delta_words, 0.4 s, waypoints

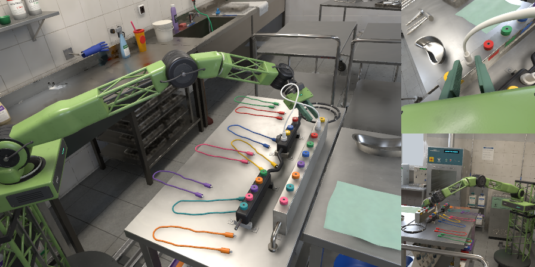R 389 688 1118, 43 53 -74, -87 1 -50, 28. Base. Camera 829, -6 53 85, 99 12 0

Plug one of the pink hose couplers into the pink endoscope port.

R left 64 up 46 away 80 tipaway 6 tipleft 1 B500500500
